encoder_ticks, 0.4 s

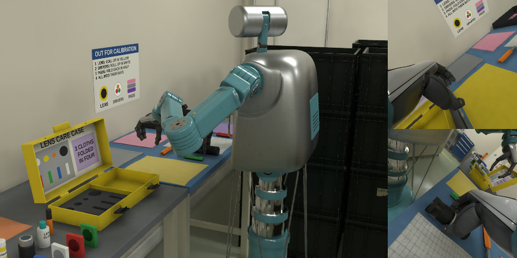R joints 18 36 -28 118 67 -82 -49, 343 -142 845, 0 0 -100, 0 100 0, 37, tips 15 20 124, 22 72 126, 4 73 125. L joints 35 62 -40 137 35 -65 58, 436 201 972, 14 -20 -97, -97 16 -17, 50, tips 15 -14 124, 21 -79 125, 4 -79 125. Torso joints 324. Base. Camera -390 1664 1462, 39 -88 -26, -92 -40 1
2255,2456,1728,3385,2810,1113,1496,37,15,20,124,22,72,126,4,73,125,2442,2756,1589,3610,2446,1306,2705,50,15,-14,124,21,-79,125,4,-79,125,324,0,0,2048

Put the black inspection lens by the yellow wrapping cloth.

2270,2459,1736,3413,2816,1093,1535,22,16,40,120,21,57,122,4,64,123,2436,2780,1597,3597,2468,1339,2688,51,15,-13,124,21,-80,125,4,-79,125,324,0,0,2048
